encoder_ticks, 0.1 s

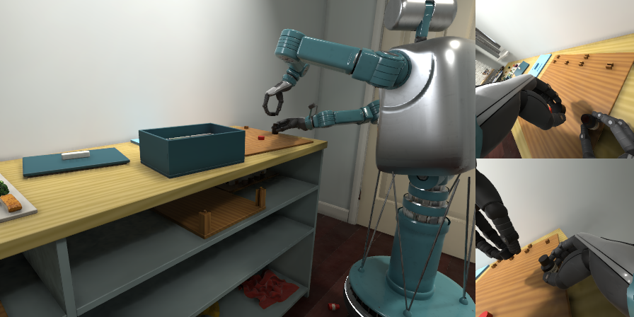R joints 66 -4 -84 74 -16 -46 152, 580 224 830, 28 89 -37, 95 -30 0, 24, tips 16 28 124, 24 67 125, 7 67 125. L joints 121 35 -112 98 76 -101 132, 565 265 911, 0 0 -100, -31 -95 0, 20, tips 15 -30 124, 23 -65 125, 6 -65 125. Torso joints 197. Base. Camera -435 1174 1068, 78 -56 -27, -58 -81 2
2799,1997,1094,2893,1866,1528,3780,24,16,28,124,24,67,125,7,67,125,3429,2443,769,3169,2910,894,3545,20,15,-30,124,23,-65,125,6,-65,125,197,0,0,2048

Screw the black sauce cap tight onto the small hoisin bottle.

2798,1995,1094,2888,1865,1532,3783,9,17,42,120,23,58,123,6,60,123,3408,2362,773,3069,2955,873,3600,5,16,-42,120,22,-59,123,6,-57,122,198,0,0,2048
